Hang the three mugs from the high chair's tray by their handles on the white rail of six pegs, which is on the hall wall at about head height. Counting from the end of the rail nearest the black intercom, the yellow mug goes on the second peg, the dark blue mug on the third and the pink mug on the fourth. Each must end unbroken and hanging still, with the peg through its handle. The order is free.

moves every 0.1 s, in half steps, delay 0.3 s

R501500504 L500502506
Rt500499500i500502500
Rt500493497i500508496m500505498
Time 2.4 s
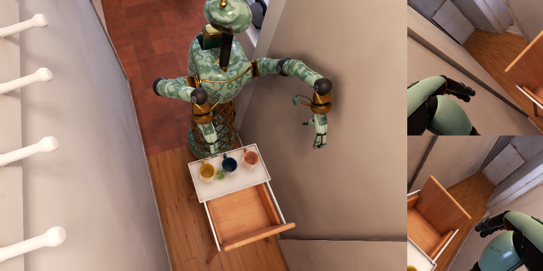C567 R511706330500600500532500405081t513490603i518589604m503590605e464690381 L606706340500600500468500595081t513510603i518411604m503410605e585690408

Rt500486493i500514492m500512493
Rt499483489i500519487m500517488
Rt500486489
Ri500510491m500510492
Rt500496495i500504495
Rt501498498
hold
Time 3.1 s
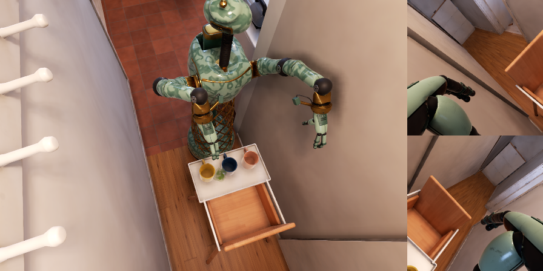C567 R511706330500600500532500405081t512475595i518604596m503603597e464690381 L606706340500600500468500595081t513510603i518411604m503410605e586690408

R502502501
R505506491496504499500
R509512476493508496500
R513522460490512493500
R520532445484514489500
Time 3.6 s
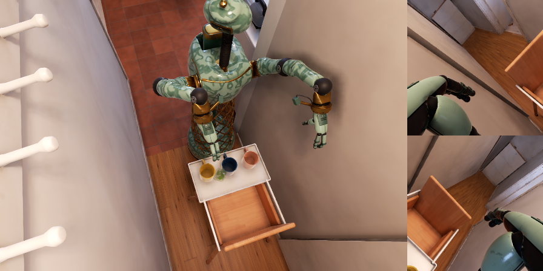C567 R511706330500600500532500405081t513469589i518610589m503610591e465690381 L606706340500600500468500595081t513510603i518411604m503410605e585690408

R525542434482514484500
R532552430478514481500e508530463
R542562431477508479500
R553568436476500475500
R562572449475490470500
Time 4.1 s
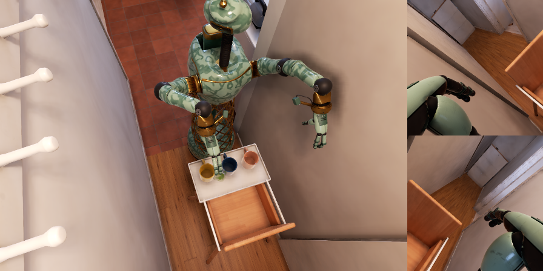C567 R515712319506599490522489403081t513469589i518610589m503610591e466693377 L606706340500600500468500595081t513510603i518411604m503410605e586690408

R568568465473476470500
R569550482470464473500
R566522496464452480500e505536476
R555500505458442488500e505528483
R539494517455438498500e502524486
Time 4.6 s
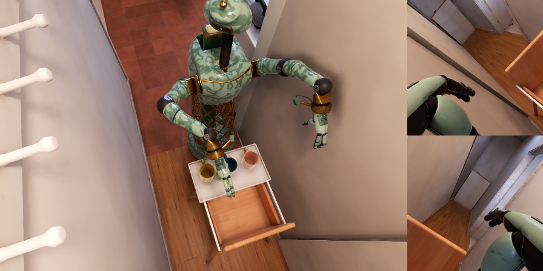C567 R532732299532590469519462409081t513469589i518610589m503610591e467703367 L606706340500600500468500595081t513510603i518411604m503410605e585690408

R525502530456436508500
R511524543463434521500
R494548550471434529500e502518492
R476568556481436538500e503520490
R460584555491442545500e503518490
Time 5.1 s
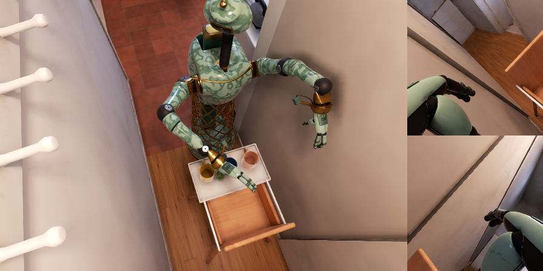C567 R546734301557574463555433451081t513469589i518610589m503610591e466710363 L606706340500600500468500595081t513510603i518411604m503410605e585690408

R442588552499448549500e505516491
R428586548503454549500e504514493
R422578542507462548500e506512493
R423564538510468546500e506512493
R427552531511476543500e508510494
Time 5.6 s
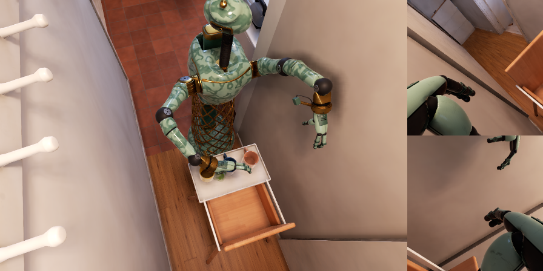C567 R537753315543588482590457504081t513469589i518610589m503610591e465714362 L606706340500600500468500595081t513510603i518411604m503410605e585690408

R437538524509482536500e508510494
R451526518507488527500e508510494
R470514512505492518500
R487506509
hold
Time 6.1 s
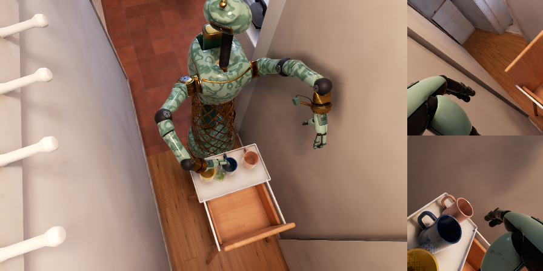C567 R515771324508600497596493528081t513469589i518610589m503610591e464717362 L606706340500600500468500595081t513510603i518411604m503410605e586690408

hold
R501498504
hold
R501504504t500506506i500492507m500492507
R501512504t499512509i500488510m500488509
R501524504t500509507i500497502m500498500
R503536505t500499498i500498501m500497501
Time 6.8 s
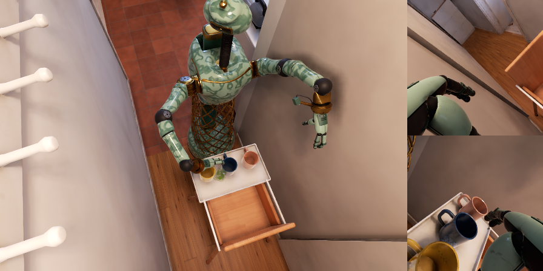C567 R511773326500600500595500532081t513469589i518610590m503610591e464717362 L606706340500600500468500595081t513510603i518411604m503410605e586690408

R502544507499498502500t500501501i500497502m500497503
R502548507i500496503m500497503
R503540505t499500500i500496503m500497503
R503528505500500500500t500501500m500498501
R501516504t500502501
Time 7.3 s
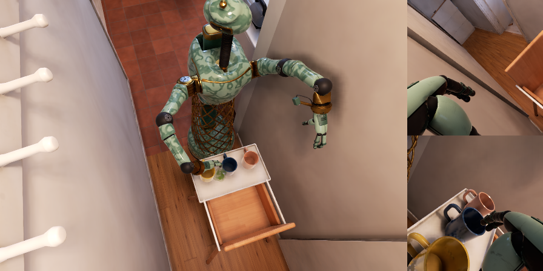C567 R511782326500600500595500533081t513476596i518601597m503601598e464720361 L606706340500600500468500595081t513510603i518411604m503410605e586690408

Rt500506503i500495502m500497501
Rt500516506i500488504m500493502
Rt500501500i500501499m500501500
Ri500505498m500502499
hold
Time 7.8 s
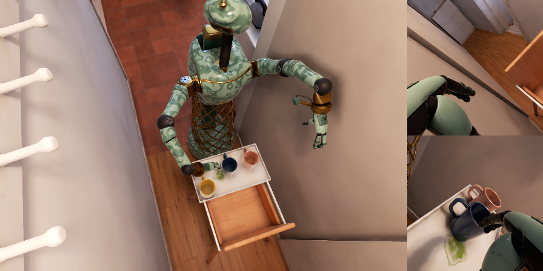C567 R511788326500600500595500533081t513481599i518595600m503598600e465724359 L606706340500600500468500595081t513510603i518411604m503410605e586690408

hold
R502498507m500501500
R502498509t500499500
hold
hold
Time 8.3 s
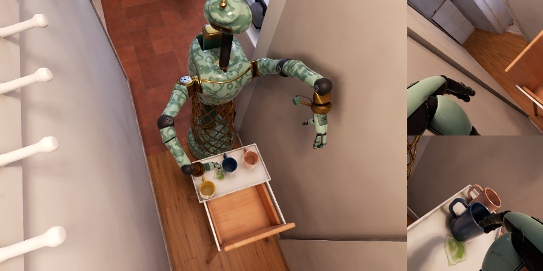C567 R511788326500600500595500532081t513481598i518598599m503598600e465724359 L606706340500600500468500595081t513510603i518411604m503410605e586690408

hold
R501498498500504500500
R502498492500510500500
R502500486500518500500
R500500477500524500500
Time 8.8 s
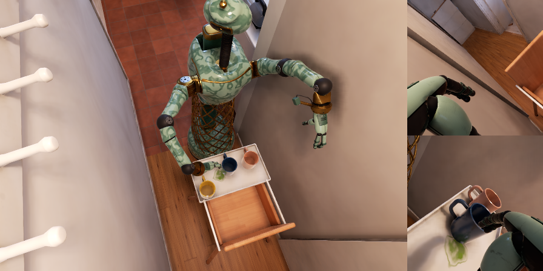C567 R511788326500600500595500532081t513481598i518598599m503599600e465723360 L606706340500600500468500595081t513510603i518411604m503410605e586690408

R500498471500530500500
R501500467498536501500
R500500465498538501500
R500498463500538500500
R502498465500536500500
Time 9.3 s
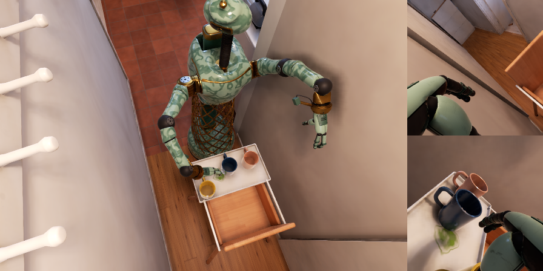C567 R511788320500600501599500514081t513481598i518598599m503599600e466724359 L606706340500600500468500595081t513510603i518411604m503410605e586690408

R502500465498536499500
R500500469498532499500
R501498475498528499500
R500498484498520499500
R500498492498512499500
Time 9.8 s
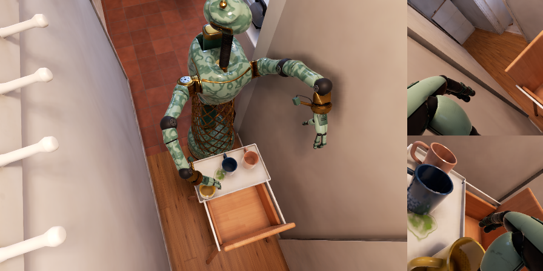C567 R511788309500600501598500478081t513481598i518598599m503599600e468724358 L606706340500600500468500595081t513510603i518411604m503410605e586690408

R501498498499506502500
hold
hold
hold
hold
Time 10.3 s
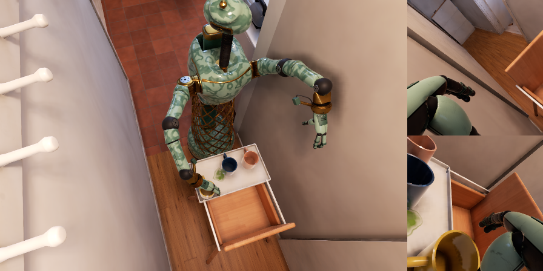C567 R511788304500600500593500462081t513481598i518598599m503599600e470724358 L606706340500600500468500595081t513510603i518411604m503410605e586690408

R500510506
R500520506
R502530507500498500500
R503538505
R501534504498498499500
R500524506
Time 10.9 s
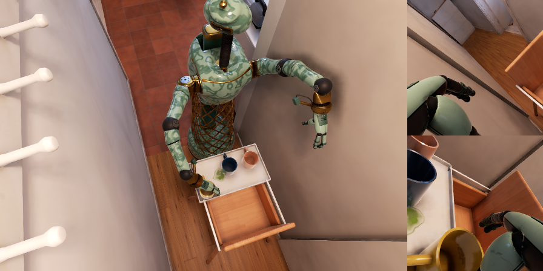C567 R511790304500600500593501462081t513481598i518598599m503599600e470725358 L606706340500600500468500595081t513510603i518411604m503410605e586690408

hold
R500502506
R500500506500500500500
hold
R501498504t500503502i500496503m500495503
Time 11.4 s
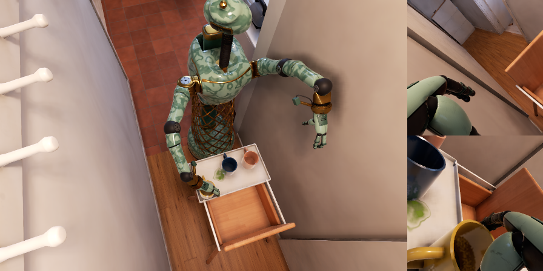C567 R511798304500600500593500464081t513481598i518598599m503599600e471731357 L606706340500600500468500595081t513510603i518411604m503410605e586690408

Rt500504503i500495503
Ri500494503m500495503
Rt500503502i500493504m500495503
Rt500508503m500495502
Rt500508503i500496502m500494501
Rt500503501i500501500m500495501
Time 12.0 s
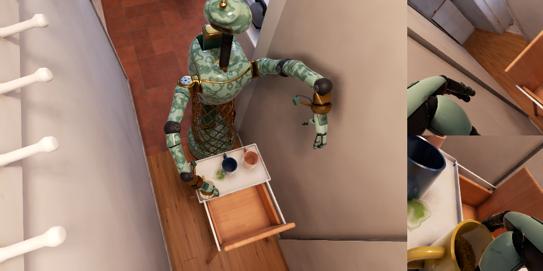C567 R511798304500600500593500464081t513484601i518593602m503594603e471731357 L606706340500600501468500595081t513510603i518411604m503410605e586690408

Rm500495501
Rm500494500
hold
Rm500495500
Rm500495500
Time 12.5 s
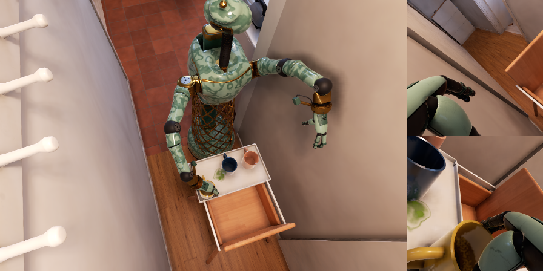C567 R511798304500600500593500464081t512487602i518593603m503586605e471731357 L606706340500600500468500595081t513510603i518411604m503410605e586690408

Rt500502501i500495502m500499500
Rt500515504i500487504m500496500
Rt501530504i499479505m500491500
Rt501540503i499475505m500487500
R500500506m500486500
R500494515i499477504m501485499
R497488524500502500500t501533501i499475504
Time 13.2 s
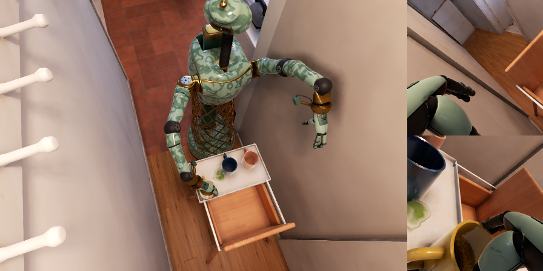C567 R511798304500600500593500464080t513492604i518588604m503581605e471731357 L606706340500600500468500595081t513510603i518411604m503410605e586690408

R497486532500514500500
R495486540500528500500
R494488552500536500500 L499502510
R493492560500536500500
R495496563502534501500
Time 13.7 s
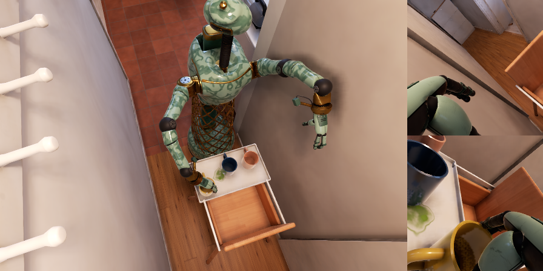C567 R510796309500600500590500457077t513494604i519587605m503581605e467726358 L606706340500600501468499595081t513510603i518411604m503410605e586690408

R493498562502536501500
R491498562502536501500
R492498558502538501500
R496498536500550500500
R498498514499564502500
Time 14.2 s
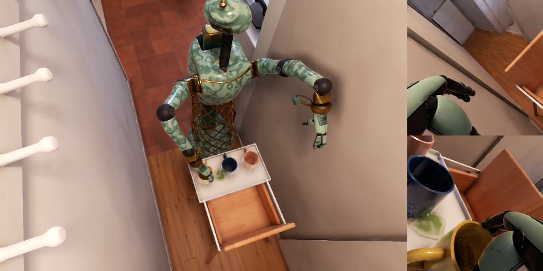C567 R508795325501600500570499428077t513495604i519587605m503581606e466709364 L606706340500600501468499595081t513510603i518411604m503410605e586690408

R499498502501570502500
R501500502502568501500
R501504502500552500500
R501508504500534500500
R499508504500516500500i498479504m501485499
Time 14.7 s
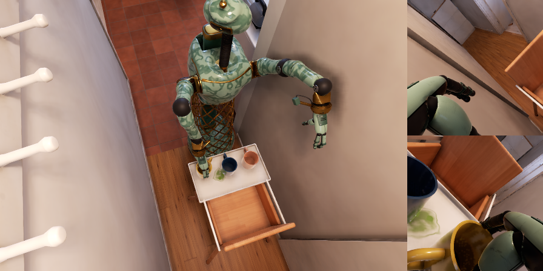C567 R507795331500600500520500402077t513495604i519587605m504581606e483701366 L606706340500600501468500595081t513510603i518411604m503410605e586690408

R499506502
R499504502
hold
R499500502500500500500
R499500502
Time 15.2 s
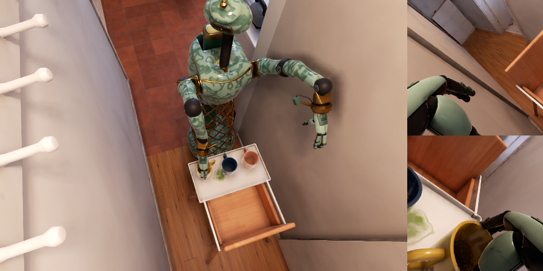C567 R507797331500600500498500400078t513494604i519589604m504580606e494702366 L606706340500600500468500595081t513510603i518411604m503410605e585690408

R499502502t500525502i498482504m500490499
Rt500509502i499494502m500497500
Rt501500500i500501500m500501500
Rt500499500i500502499m500503500
Rt500499500i500503498m500504500
Rt500499500i500504497m500504500
Rt500492496i500512492m500515495
Rt499490494i500515489m500514495
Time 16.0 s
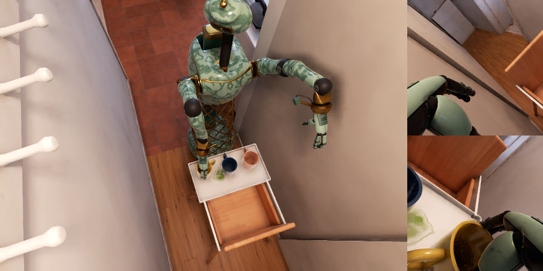C567 R507798331500600500498500400081t513490603i519591603m503581606e494702366 L606706340500600500468500595081t513510603i518411604m503410605e586690407

Rt499491493i500514489m500511495
Rt500498498i500503497
Rt501501501i499495503
R499500504502496494500t502502502i499492506
R497500503505490489500t501502501
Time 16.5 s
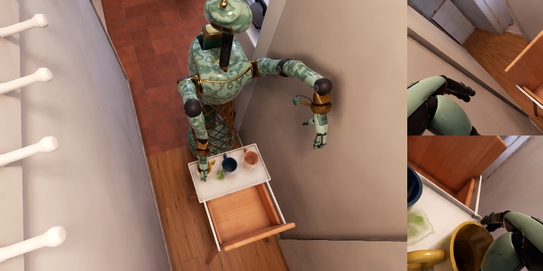C567 R507798331500600500498500400081t512478597i518605595m503597601e494702366 L606706340500600500468500595081t513510603i518411604m503410605e586691407

R496500501507484481500t500501500
R494500500511478476500
R494500500511476474500
R496500501511478474500
R498500501511478474500
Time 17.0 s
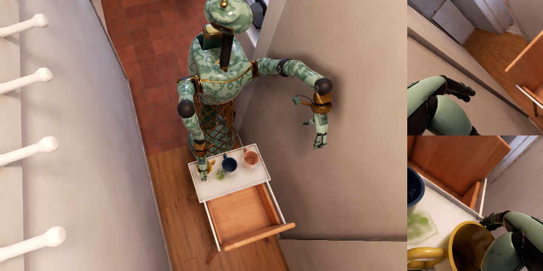C567 R507798331508600504506503400081t513480598i517599599m503599600e484703364 L606706340500600500468500595081t513510603i518411604m503410605e586690408

R498500501511476476500
R498500499511476476500
R500500500511478474500
R498502501511478474500
R498504501510478474500
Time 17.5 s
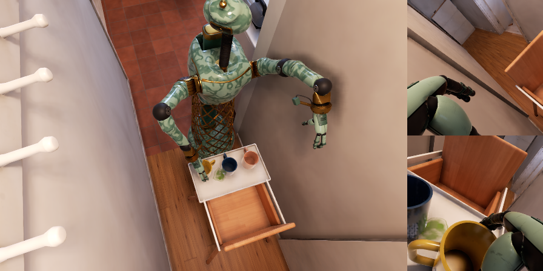C567 R507798331529594519530510405081t513480598i517598599m503599600e461711365 L606706340500600500468500595081t513510603i518411604m503410605e586690407

R498504501510478474500
R498504501511478474500
R499504502511478474500
R502504501511478474500
R502506501511476474500
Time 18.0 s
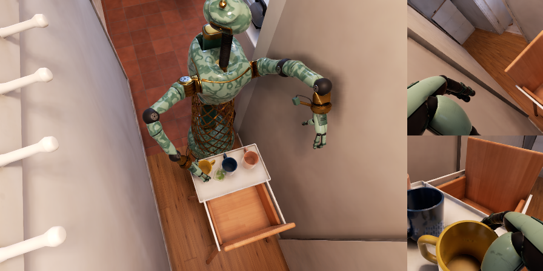C567 R506799331545581537552509415081t513480598i517598599m503599600e448728368 L606706340500600500468500595081t513510603i518411604m503410605e586691407

R501506502511478476500
R501504502507482481500
R501502504506488485500
R501500504504494493500
R503500505501498498500
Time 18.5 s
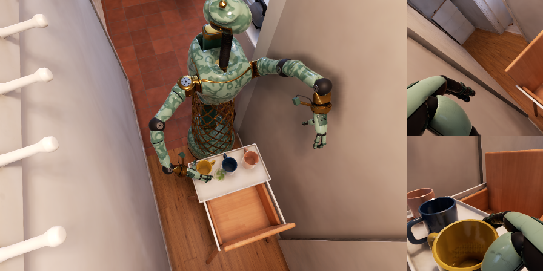C567 R506800331553564556571503430081t513480598i517598599m503599600e454741364 L606706340500600500468500595081t513510603i518411604m503410605e586690408

hold
R501498504
hold
Rt500502501i500493503m500496502
Rt500504502i500493504m500495503
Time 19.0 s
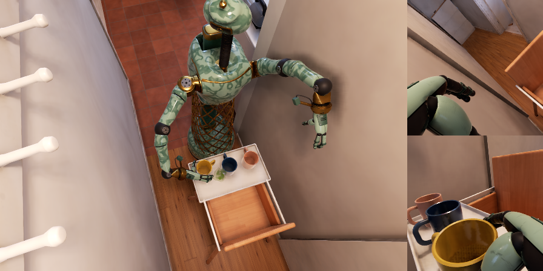C567 R506800331553559561575500434081t513480598i517598599m503599600e459745363 L606706340500600500468500595081t513510603i518411604m503410605e586690408

hold
Rt500503502i500495503m500496503
Ri500494502m500495502
Ri500499500m500495502
Rt500504502m500495501
Rt500505502m500496501
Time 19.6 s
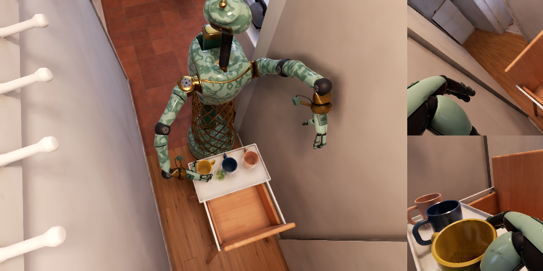C567 R506800331553559561575500434081t513483600i517592603m503594603e459745362 L606706340500600500468500595081t513510603i518411604m503410605e586690408

Rt500505502m500494500
Rt500505502i500501500m500495500
Rm500495500
Rm500494500
Rt500498499m500499500
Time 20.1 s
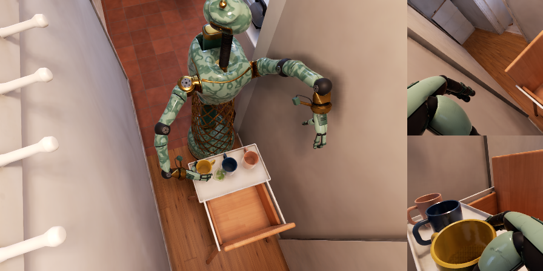C567 R506800331553559561575500434081t513489603i517591603m503586605e459745362 L606706340500600500468500595081t513510603i518411604m503410605e586690408

Rt500511503i500491503m500496501
Rt500526503i500482504m500491500
Rt501537502i500476504m500486500
Rm500485499
Rt501536499i500477503m500481498
hold
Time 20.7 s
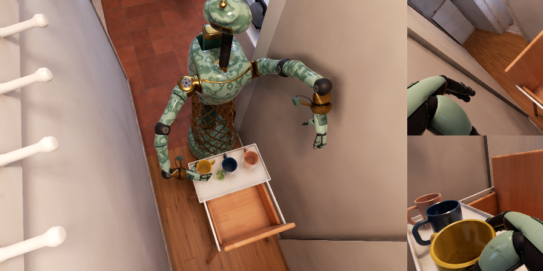C567 R506800331553559561575500434077t513495605i517587605m503582605e459745362 L606706340500600500468500595081t513510603i518411604m503410605e586690408

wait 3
R502498509
hold
hold
Rt502538499i499479502
hold
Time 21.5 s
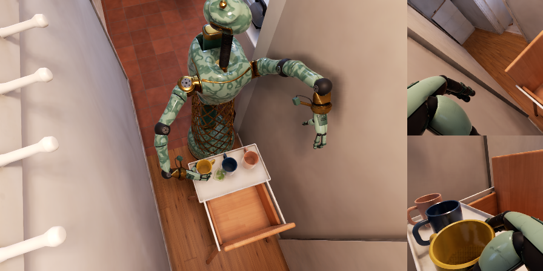C567 R506800331553559561575500434073t512496605i518583606m503580605e458745363 L606706340500600500468500595081t513510603i518411604m503410605e586690408

R501498504
R501492504e509498496 L500498506e501498496
R501484504e509490496 L500488506e501488496
R503472505e509480496 L500478508e502480494
R503462505e507470496 L500470508e500474492
R501452504e505462497 L502460507e502476484
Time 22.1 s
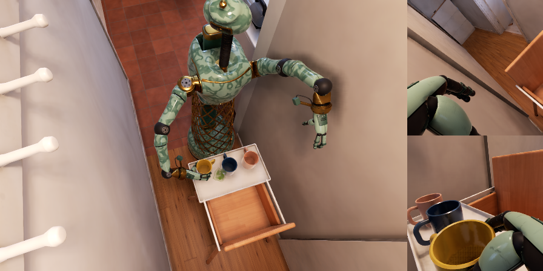C567 R506800331553559561575500434073t512496605i517583606m503580605e458745363 L606706340500600501468500595081t513510603i518411604m503410605e586690408

R500444506t504538500i500481503e502456499 L500452506e508484471
R501444504e503454497 L500452506e508486471
R501450504e507458496 L500458506e505476481
R503454505m501485499e509462496 L500462508e500464494
R502456507e509464496 L500462508e499464496
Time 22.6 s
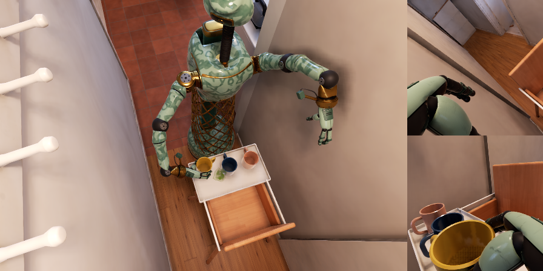C567 R506789331553559561575500434073t512496605i517584606m503580605e457734363 L606695340500600500468500595081t513510603i518411604m503410605e586682406

R500454506e509464496 L500462508e499462496
R501454504e509464496 L500462508e501460496
R503454505e509464496 L500462508e501460496
R502454507e509462496 L500462508e499462496
R500454506e509462496 L500462508e499464496
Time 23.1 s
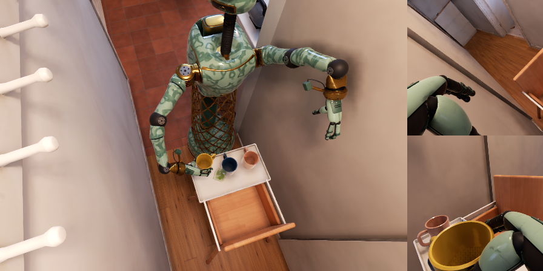C567 R506777331553559561575500434075t512495605i517585606m503579606e457721363 L606682340500600500468500595081t513510603i518411604m503410605e587671405

R501456504e509464496 L500462508e500464494
R501452504e507462496 L500460508e501468490
R502450507e507460496 L499458510e503468490
R502452507e507462496 L499460510e502466492
R502456507t505539500e509466496 L502464509e499460498
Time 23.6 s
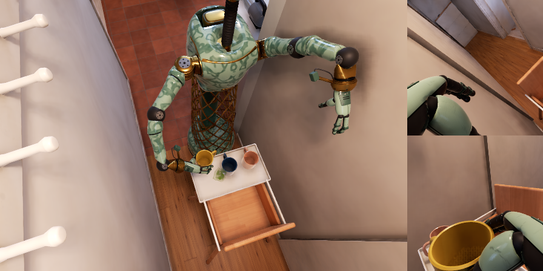C567 R506765331553559561575500434075t512495605i517585606m503579606e457710363 L606670340500600501468499595081t513510603i518411604m503410605e587659405

R501456504e509464496 L502464509e499462496
R501454504e510462494 L499462510e500466492
R502456507e512466495 L499466510e498458501
R502466507e514472496 L500474508e494444515
R500476506e516484496 L499484510e496456513
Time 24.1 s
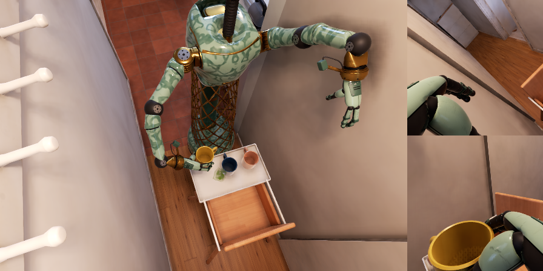C567 R506752331553559561575500434075t512495605i517585606m503579606e457697363 L606658340500600500468500595081t513510603i518411604m503410605e587647405

L499494510e500484500
R503494505 Le500506492
Ri499480503
hold
hold
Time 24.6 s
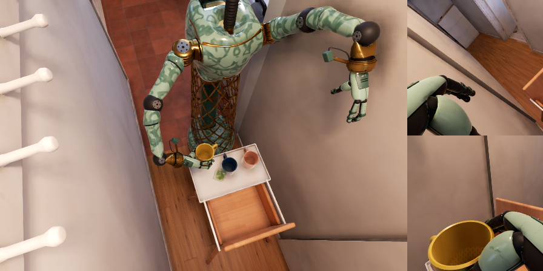C567 R506745331553559561575500434075t513495605i517585606m503579606e458690363 L606651340500600500468500595081t513510603i518411604m503410605e586634408

R504488501500504500500
R508480494499510498500
R513468485497516495500
R518458474497522495500
R520448464496528493500
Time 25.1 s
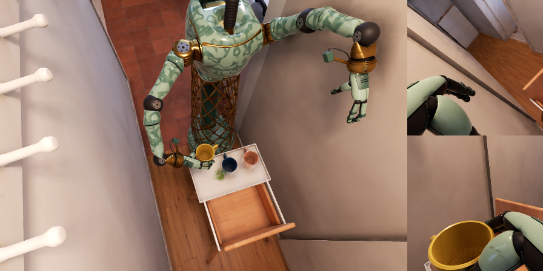C567 R506745330554559561575500434075t513495605i516585605m503579606e458689363 L606651340500600501468500595081t513510603i518411604m503410605e585635408

R522442458494534490500
R518438457495536488500
R514436456495534488500
R512434458495534488500
R509432459496534486500
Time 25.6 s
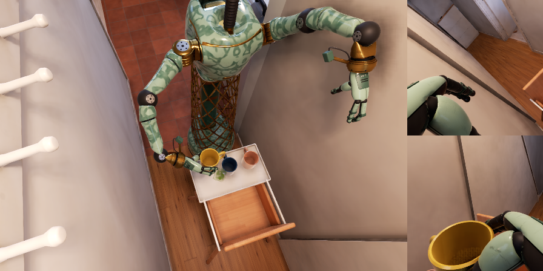C567 R512733320570557544557493418075t513495605i516585605m503579606e453684364 L606651340500600501468500595081t513510603i518411604m503410605e585635408

R505432460494534486500t502540500i501481503
R503430461494534486500
R498428462494532486500
R496428463494532486500
R493428467494532484500
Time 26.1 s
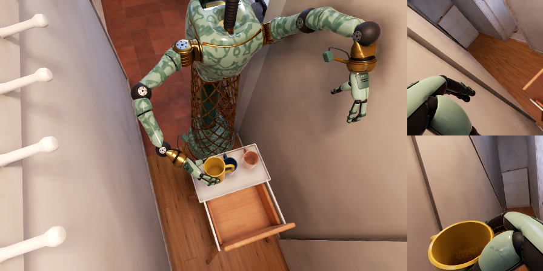C567 R515716306586549515526484405075t513494605i516585605m503579606e449679367 L606651340500600501468500595081t513510603i518411604m503410605e585635408

R490426470492532483500
R487426471492532483500
R485426473493530481500t505540500i499481503
R482426476491530481500
R479424479489530480500
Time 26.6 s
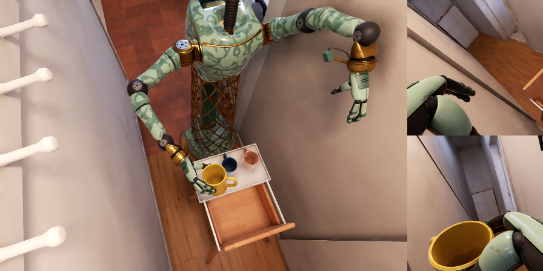C567 R513696294592536485493477403075t511494605i518586605m503579606e446677370 L606651340500600501468500595081t513510603i518411604m503410605e585635408

R476422483489530480500
R473422486489530480500
R472422490487530480500
R471422492487528480500
R468422495487528480500
